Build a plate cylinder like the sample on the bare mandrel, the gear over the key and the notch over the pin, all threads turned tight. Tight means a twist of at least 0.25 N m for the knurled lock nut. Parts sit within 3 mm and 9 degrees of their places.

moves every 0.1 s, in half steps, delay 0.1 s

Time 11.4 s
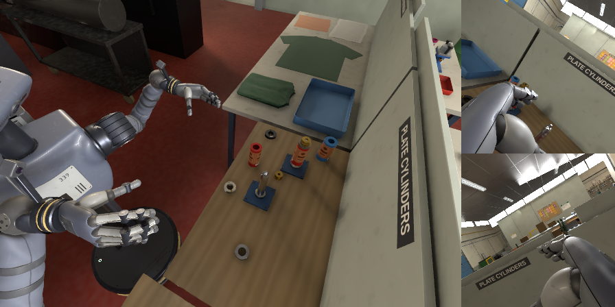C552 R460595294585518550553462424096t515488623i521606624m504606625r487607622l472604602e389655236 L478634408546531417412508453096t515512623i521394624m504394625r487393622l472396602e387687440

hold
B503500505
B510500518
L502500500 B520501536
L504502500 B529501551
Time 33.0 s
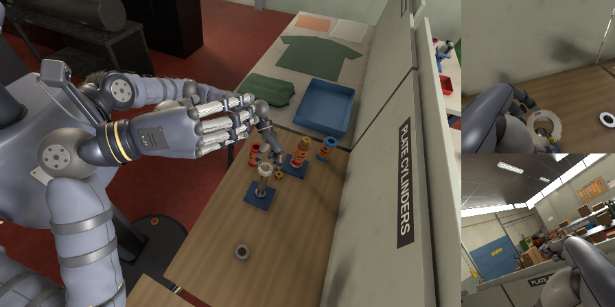C552 R496556319562518576576462447096t515488623i521606624m504606625r487607622l472604602e449616240 L539672367472583452413500550035t515488624i515421625m506455562r490457556l478458551e459636436

L500526500
L500528500502502500500
L500514500
L500502500
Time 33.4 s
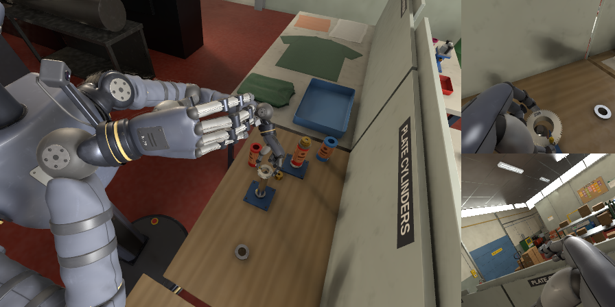C552 R496556319562518576576462447096t515488623i521606624m504606625r487607622l472604602e449616240 L539677367468583455418500557035t515488624i515421625m506455562r490457556l478458551e461639432

hold
hold
L504508502500502500500
L508520504
L506534502498502498500
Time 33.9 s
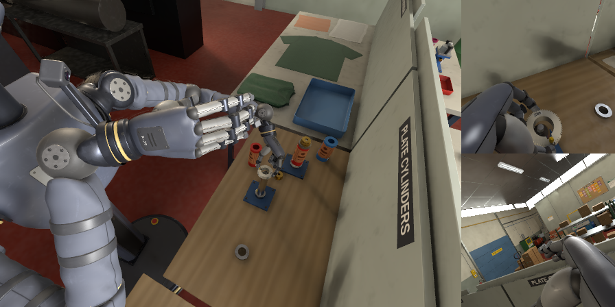C552 R496556319562518576576462447096t515488623i521606624m504606625r487607622l472604602e449616240 L539678367468583455418499557035t515488624i515421625m506455562r490457556l478458551e462639432

L502546500
L500566500500500500500
L498582500
L498596500
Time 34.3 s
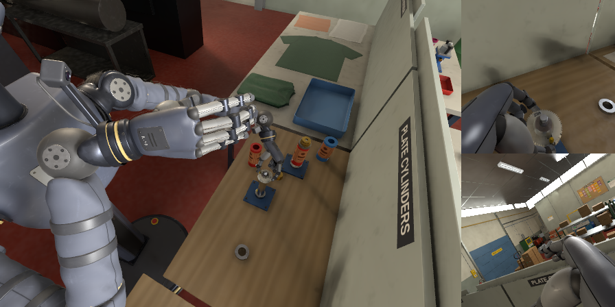C552 R496556319562518576576462447096t515488623i521606624m504606625r487607622l472604602e449616240 L540688367468583455419500558035t515488624i515421625m506455562r490457556l478458551e462643428

L500598500
L500588500
L500574500
L500554500
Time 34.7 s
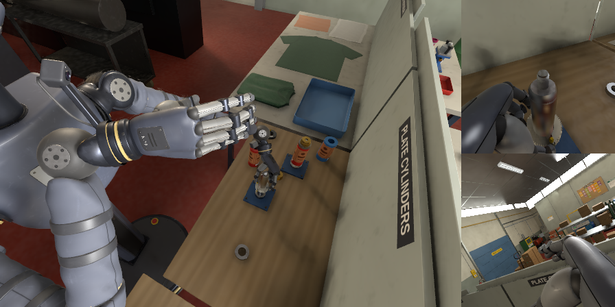C552 R496556319562518576576462447096t515488623i521606624m504606625r487607622l472604602e449616240 L540710367468583455419500558035t515488624i515421625m506455562r490457556l478458551e462652418

L500536500
L500526500
L500522500
L498514500
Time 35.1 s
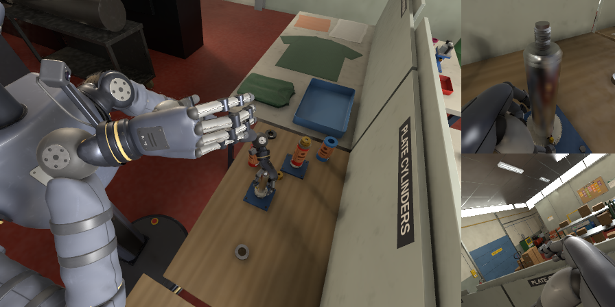C552 R496556319562518576576462447096t515488623i521606624m504606625r487607622l472604602e449616240 L540718367468583455419500558035t515488624i515421625m506455562r490457556l478458551e463654415

hold
hold
Lt500494500i500506500
L500502500t500501500i500501500
Lt500502500i500499500
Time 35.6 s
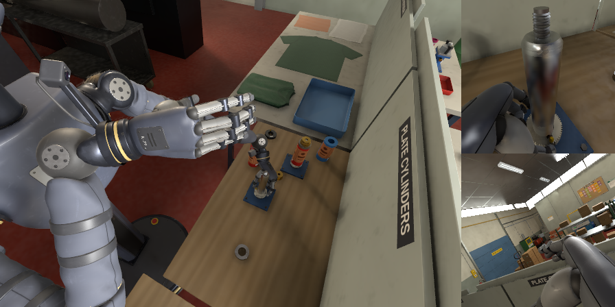C552 R496556319562518576576462447096t515488623i521606624m504606625r487607622l472604602e449616240 L540719367468583455418500558036t515489625i515420625m506455562r490457556l478458551e463654414

L500498500500498500500t500503500i500497500
L502488508500492500500t500503500i500496500
L504474518500482500500t500507500i500491500m500501503r500501502l500501501
L503460532500472500500t500511500i501487500m500501507r500504503l501503503
L497452540500466500500t500509500m500501509r500501505l500501504e454478573
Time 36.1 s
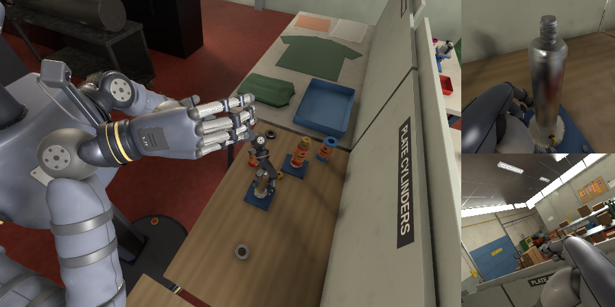C552 R496556319562518576576462447096t515488623i521606624m504606625r487607622l472604602e449616240 L541717369471583453415500552043t515493625i515415625m506456563r490457556l478458551e461654417

L491448544500462500500t500505500i500495500r500501504l500501503
L485452546500460500500m500500505r500499505l500499504
L483456546498460500500r500501505l501501505
L481458545498462500500r500501504
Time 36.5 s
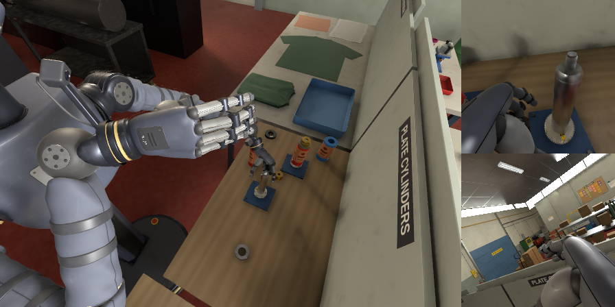C552 R496556319562518576576462447096t515488623i521606624m504606625r487607622l472604602e449616240 L539707378485584448404500527056t515502625i515405625m506457572r490459562l478460555e450647434

L479464543500462500500r500500502
L477468541500460500500r500500501
L477472537498460500500
L479474531498462502500
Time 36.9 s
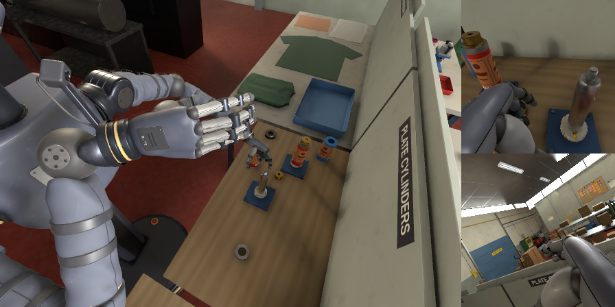C552 R496556319562518576576462447096t515488623i521606624m504606625r487607622l472604602e449616240 L535698389504584446400501495056t515502625i515405626m506457574r490460566l479461559e439633448

L483480528498462502500e440538496
L485484528500460500500e435560480
L487488526500460500500
L489490522500460500500
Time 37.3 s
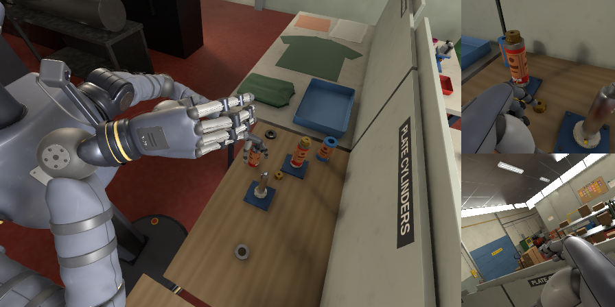C552 R496556319562518576576462447096t515488623i521606624m504606625r487607622l472604602e449616240 L532694394517583447405500470056t515502625i515405626m506457574r490460566l479461559e429640447

L490492518500460500500
L492494514500460500500
L494496512500460500500
L494498510500460500500
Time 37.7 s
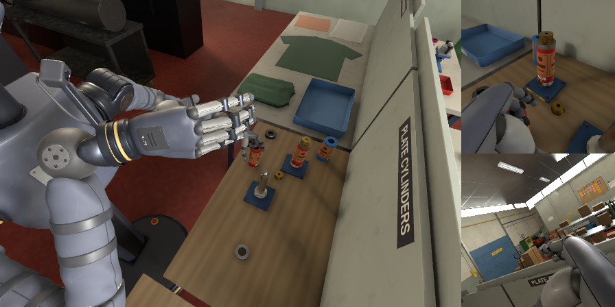C552 R496556319562518576576462447096t515488623i521606624m504606625r487607622l472604602e449616240 L530692399532583454418500443056t515502625i515405626m506457574r490460566l479461559e420653438

L494498508500462500500e495544450
L494498508500462500500e501538452
L496500508500460500500e505538450
L496500508500460500500
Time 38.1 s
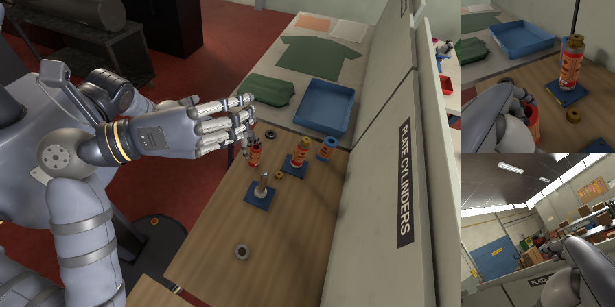C552 R496556319562518576576462447096t515488623i521606624m504606625r487607622l472604602e449616240 L530691402544583465438500422056t515502625i515405626m506457574r490460566l479461559e418663427

L494498508502462502500
L494496510502462502500
L494496512500462500500
L492498512500462500500
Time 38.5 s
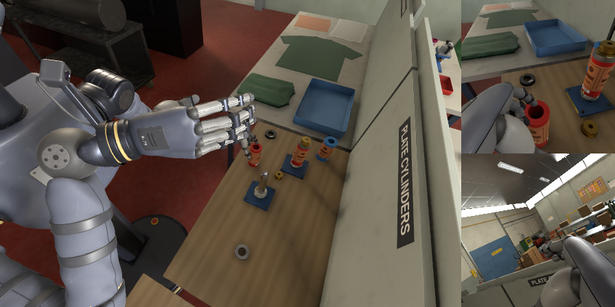C552 R496556319562518576576462447096t515488623i521606624m504606625r487607622l472604602e449616240 L529690405552583482467500406056t515502625i515405626m506457574r490460566l479461559e421672414

L490496512500460500500e521516459
L492494512500460500500
L492494512500462500500
L492498512500462500500
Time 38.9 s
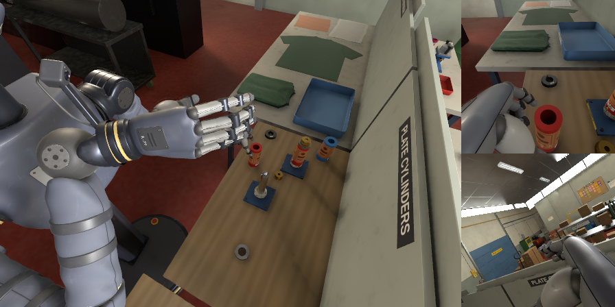C552 R496556319562518576576462447096t515488623i521606624m504606625r487607622l472604602e449616240 L527689408556583496492500400056t515502625i515405626m506457574r490460566l479461559e424674407

L494498510500462500500
L498498506500466500500
L500500502500474502500
L500502502500480502500e522498485
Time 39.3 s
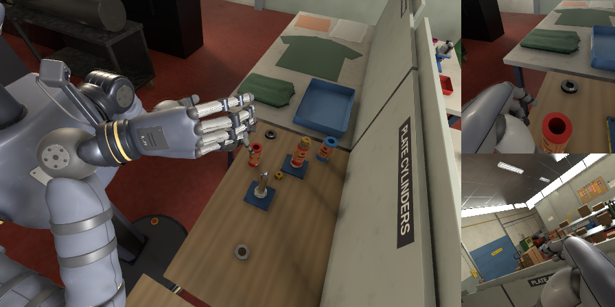C552 R496556319562518576576462447096t515488623i521606624m504606625r487607622l472604602e449616240 L526689411554583512522500402056t515502625i515405626m506457574r490460566l479461559e432676396

hold
hold
hold
hold
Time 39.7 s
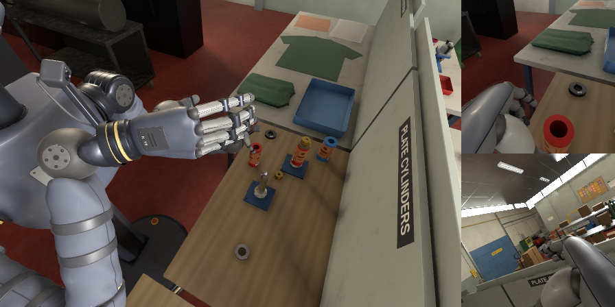C552 R496556319562518576576462447096t515488623i521606624m504606625r487607622l472604602e449616240 L526689411553583516528500404056t515502625i515405626m506457574r490460566l479461559e433676396

L508514502t500497500i500504500
L518528504t500496500
L524536505i500504500
L526538507t499497500i500504500
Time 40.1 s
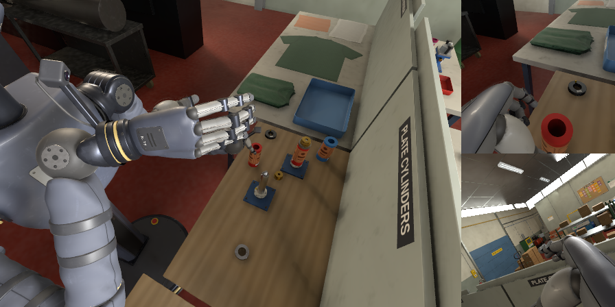C552 R496556319562518576576462447096t515488623i521606624m504606625r487607622l472604602e449616240 L528692412553583516528500404052t515499625i515408626m506457574r490460566l479461559e434676396

L524536507t499496500i500504500
L518528506t500497500i500504500
L510516504t500497500i500504500
Lt500497500i500504500
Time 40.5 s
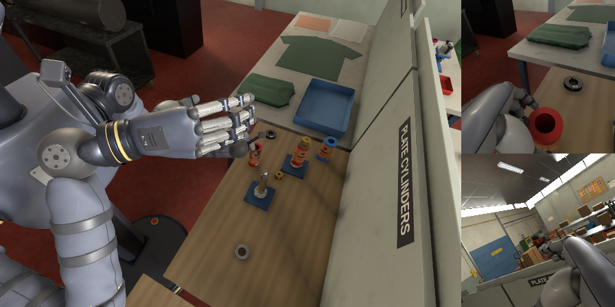C552 R496556319562518576576462447096t515488623i521606624m504606625r487607622l472604602e449616240 L533700413553583516528500404046t515495625i515413625m506457574r490460566l479461559e437675394

Lt500497500i500504500
Lt500497500i500505500
Lt500497500i500505500
Lt500497500i500505500
Lt500497500i500499500
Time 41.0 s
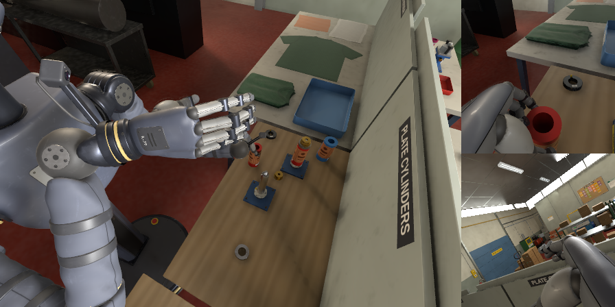C552 R496556319562518576576462447096t515488623i521606624m504606625r487607622l472604602e449616240 L533700413553583515528500404038t515491625i515419626m506457574r490460566l479461559e437675394

Lt500497500i500499500
Lt500497500
Lt500496500
Lt500496500
Lt501500500
Lt501495499i501507499r500500499l500500499
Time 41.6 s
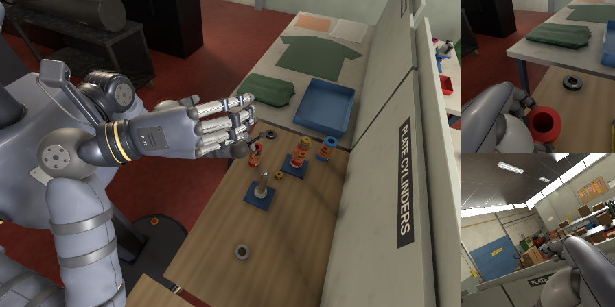C552 R496556319562518576576462447096t515488623i521606624m504606625r487607622l472604602e449616240 L533700413553583515528500404034t515487625i515418626m506457574r490460566l479461559e437675394

L500500500502498498500t501490499i501512499m500500497r500500497l500500497
Lt501486498i502515498l501500497
L500498498500500500500m500500497r500500497
Lt500484498i501515498m500500497r500500497l501499497
Lt501485498m500500497
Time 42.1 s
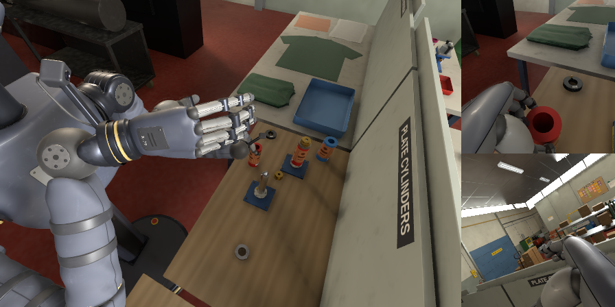C552 R496556319562518576576462447096t515488623i521606624m504606625r487607622l472604602e449616240 L533701413553583516529500404032t515486624i516421625m506457571r490460563l479461557e437675394

Lm500500497r500500497
Lm500500497r500500497l500500498
hold
L500498500500502500500m500500497r500499498l500499498
L500492500500508500500
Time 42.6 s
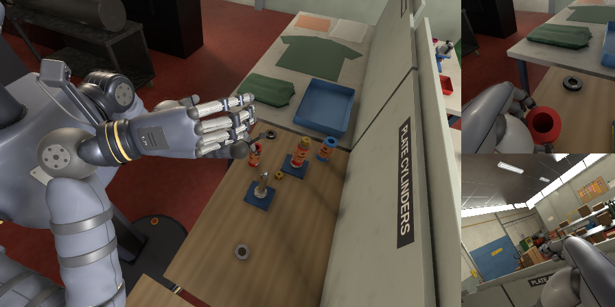C552 R496556319562518576576462447096t515488623i521606624m504606625r487607622l472604602e449616240 L533700413553583516529500404032t514486624i515421625m506456566r490460559l479460553e437675394

L498482498500516500500
L498468494500526500500m500499498r499499499l500499499e481496537
L500460488500534500500
L501452480500538500500
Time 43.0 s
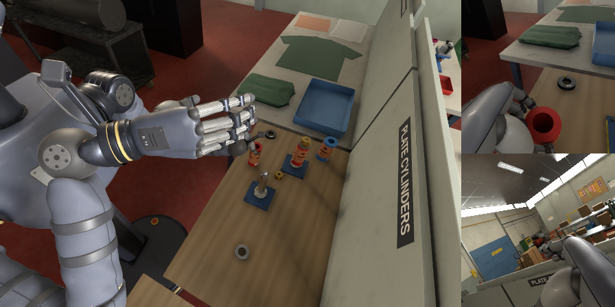C552 R496556319562518576576462447096t515488623i521606624m504606625r487607622l472604602e449616240 L533697412554583510517500402032t514486624i514421625m506456564r490459557l479459552e434675398

L501448474500540500500r500499499
L503444470500540498500
L503442468500540498500
L503442466500538500500e503484540
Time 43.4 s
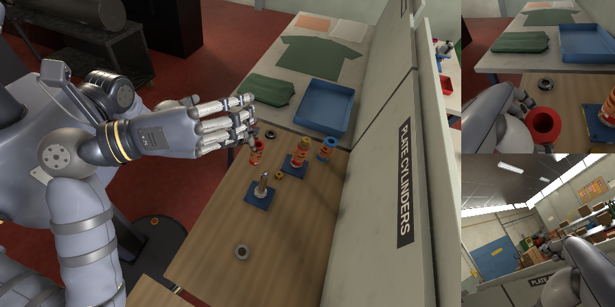C552 R496556319562518576576462447096t515488623i521606624m504606625r487607622l472604602e449616240 L534687406555583494488500401033t514486624i514421625m506455563r490458556l478458551e431673406

L505442466500538500500
L505444466500540500500
L505444466500540500500
L505446466500540500500
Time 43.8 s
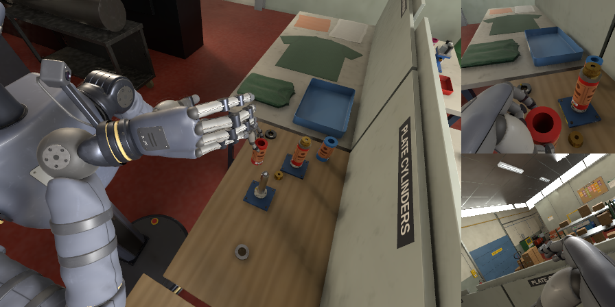C552 R496556319562518576576462447096t515488623i521606624m504606625r487607622l472604602e449616240 L535675399551583478460501408033t514486624i514421625m506455563r490458556l478458551e432670414

L505446468498538500500
L505448470498538500500e521472535
L507452472500540498500
L507456474500540498500
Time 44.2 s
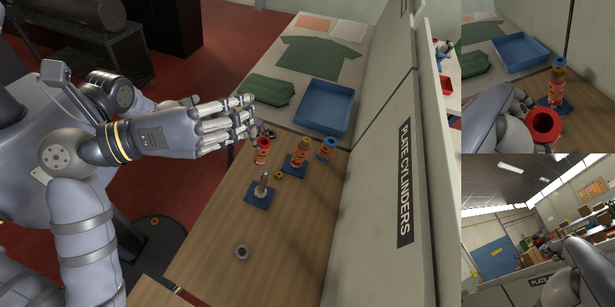C552 R496556319562518576576462447096t515488623i521606624m504606625r487607622l472604602e449616240 L536663391542583464435500424033t514486624i514421625m506455563r490458556l478458551e437665421

L505458476500538500500
L505460478500538500500
L505464480500540500500
L505468480498540500500
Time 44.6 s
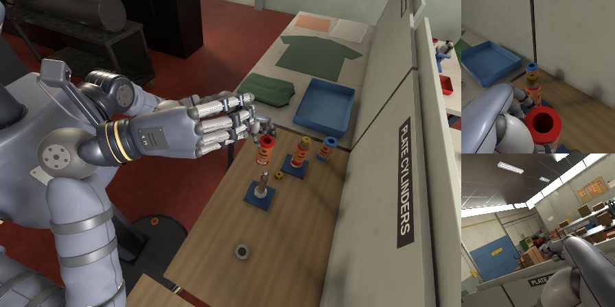C552 R496556319562518576576462447096t515488623i521606624m504606625r487607622l472604602e449616240 L537655385530583454416501446033t514486624i514421625m506455563r490458556l478458551e441659427

L506470484498538500500
L506472484500538500500
L506476484500540500500
L506480484500540500500
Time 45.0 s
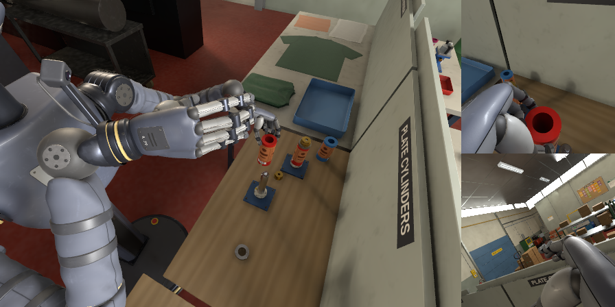C552 R496556319562518576576462447096t515488623i521606624m504606625r487607622l472604602e449616240 L538649381515583447404500473033t514486624i514421625m506455563r490458556l478458551e446652431

L506482486500538500500
L504486486500538500500
L504488486498540500500
L504490486498540500500
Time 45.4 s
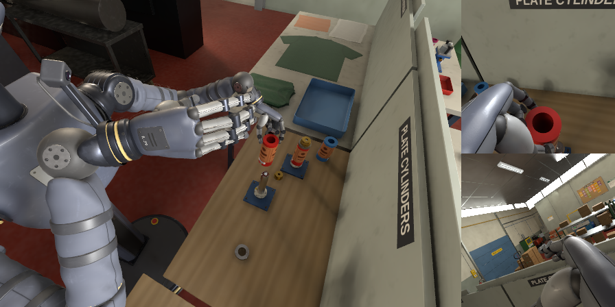C552 R496556319562518576576462447096t515488623i521606624m504606625r487607622l472604602e449616240 L539645377499583445400500502033t514486624i514421625m506455563r490458556l478458551e452647433

L504494484500538500500
L504496482500538498500
L504496482500538498500
L504498482500538500500
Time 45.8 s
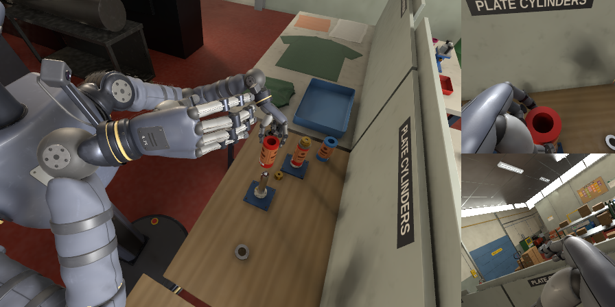C552 R496556319562518576576462447096t515488623i521606624m504606625r487607622l472604602e449616240 L539644374481583448406500535033t514486624i514421625m506455563r490458556l478458551e461643430

L504500482500538500500
L502502482500540500500
L502502482500540500500
L502502482500538500500
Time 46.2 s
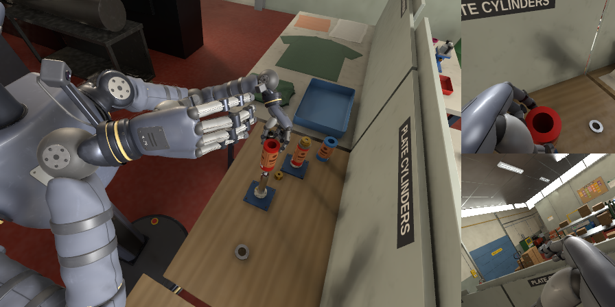C552 R496556319562518576576462447096t515488623i521606624m504606625r487607622l472604602e449616240 L539645370468583455418500558033t514486624i514421625m506455563r490458556l478458551e467640425

L502504482500538500500
L502504486500538500500
L502502488500536500500
L502502492500530500500
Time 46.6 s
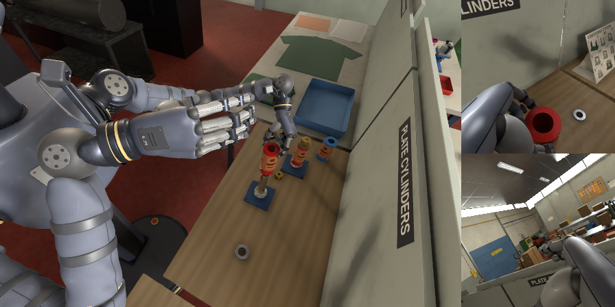C552 R496556319563518576576462447096t515488623i521606624m504606625r487607622l472604602e449616240 L539646367456583466439500579033t514486624i514421625m506455563r490458556l478458551e476636418

L500504494500522500500
L498516498500514498500
L498526500
L500522500500502500500
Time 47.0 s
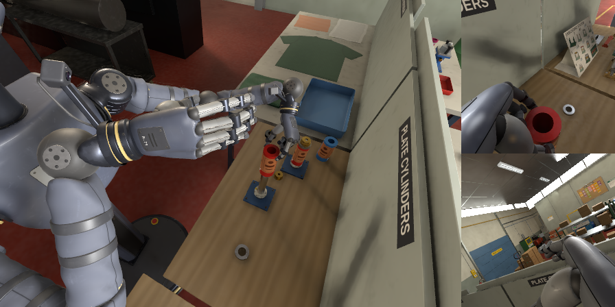C552 R496556319562518576576462447096t515488623i521606624m504606625r487607622l472604602e449616240 L540648366451583474454501589033t514486624i514421625m506455563r490458556l478458551e481634413

hold
L500498500
hold
hold
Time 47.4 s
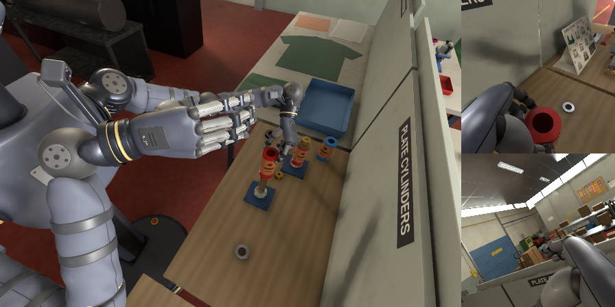C552 R496556319562518576576462447096t515488623i521606624m504606625r487607622l472604602e449616240 L540651366451583474455501589033t514486624i514421625m506455563r490458556l478458551e480635412

hold
hold
L498496500
hold
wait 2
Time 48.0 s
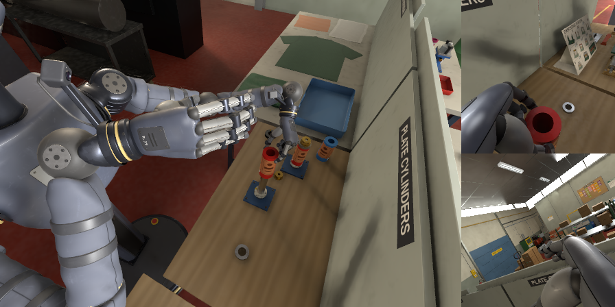C552 R496556319562518576576462447096t515488623i521606624m504606625r487607622l472604602e449616240 L539650366451583474454501589033t514486624i514421625m506455563r490458556l478458551e480635413

L502510500
L504524500502500500500
L502538500
L500548500
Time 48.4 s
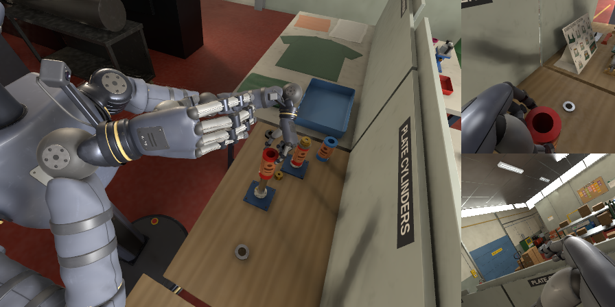C552 R496556319562518576576462447096t515488623i521606624m504606625r487607622l472604602e449616240 L540653366451583475454500589033t514486624i514421625m506455563r490458556l478458551e480635412

L500570498
L500588498
L498598500
L500594500
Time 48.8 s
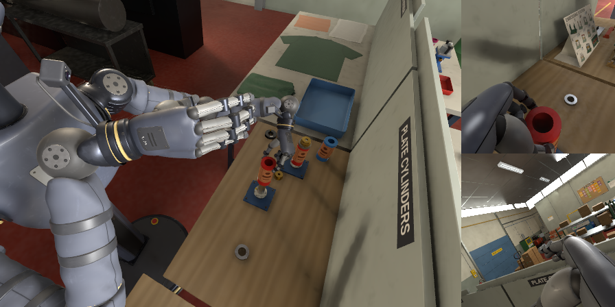C552 R496556319562518576576462447096t515488623i521606624m504606625r487607622l472604602e449616240 L540668366450583475454500589033t515486624i514421625m506455563r490458556l478458551e478639411

L500578498
L500556498
L498538498
L498526498
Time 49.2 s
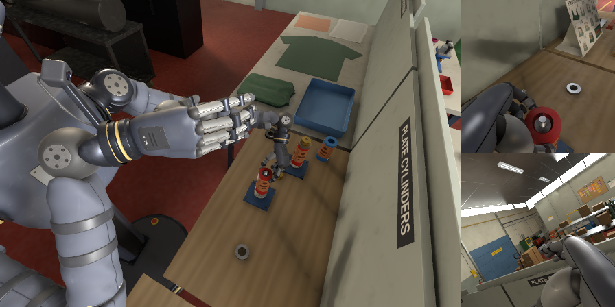C552 R496556319562518576576462447096t515488623i521606624m504606625r487607622l472604602e449616240 L540685367450583475455500589033t514486624i514421625m506455563r490458556l478458551e477643407

L498514500
hold
hold
hold
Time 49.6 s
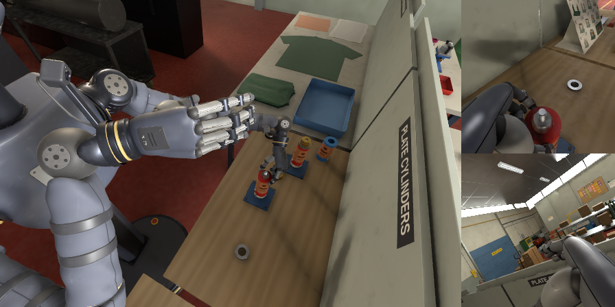C552 R496556319562518576576462447096t515488623i521606624m504606625r487607622l472604602e449616240 L540689367451583475454500589033t515486624i515421625m506455563r490458556l478458551e477644406

L500502498t501488499i501511499
Lt500496500i500504500
Lt500501500i500499500
L498498498500498500500t500502500i500498500
L498482498500490500500t500503500i500497500
L498466494500478500500t500504500i500496500
L487456476500470500500t500512500i500489500m500501505r500500503l501502502
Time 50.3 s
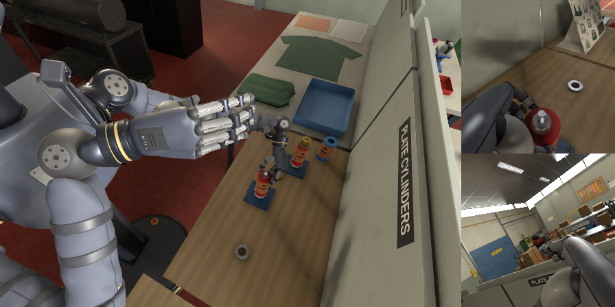C552 R496556319562518576576462447096t515488623i521606624m504606625r487607622l472604602e449616240 L540688366451583474452500588037t514489624i514419625m506455563r490458556l478458551e476645407

L473460453500466500500t501515499i500487500m500502507r500501504l500502505
L468484427500464500500t501510500i501490500m500502508r500502507l500501504
L468510409500464500500t501503500i501496500m500500506l500501503
L469530401498466500500m500499504r500500503l500500502
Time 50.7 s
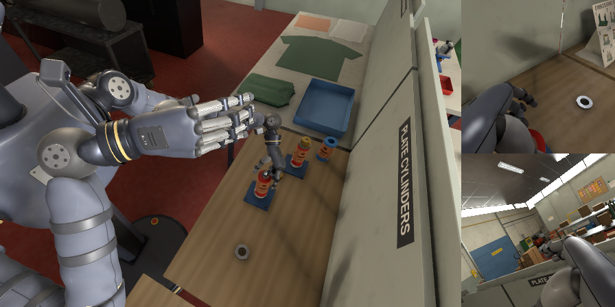C552 R496556319562518576576462447096t515488623i521606624m504606625r487607622l472604602e449616240 L536681356459584463432499573057t515503624i514406625m506457569r490459561l478460555e465652414

L469544401498468500500t500498500m500499503r500500502
L466554407500468500500r500500502l501500502
L462560411500468500500r500500502l501500502
L458564417500468500500
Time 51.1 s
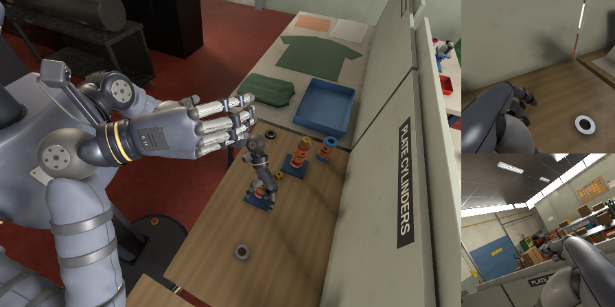C552 R496556319562518576576462447096t515488623i521606624m504606625r487607622l472604602e449616240 L529690335470584454416499554056t515501624i515405625m506457574r490460564l478460557e455662409

L456570423500470498500r500500501l500500502
L462574433500476498500
L470574443500482500500
L479564457502486500500
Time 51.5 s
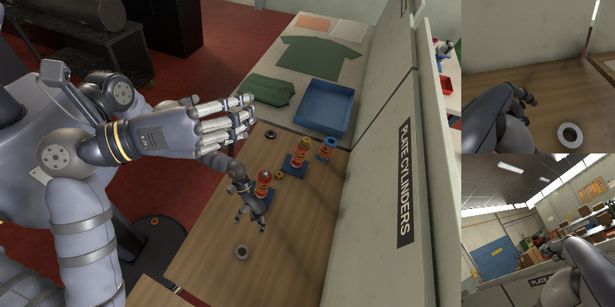C552 R496556319562518576576462447096t515488623i521606624m504606625r487607622l472604602e449616240 L521705318481584449406500535055t515501624i515405625m506457574r490460566l479461560e443672399

L487546470502492500500
L494526484500496500500
L498508496
hold
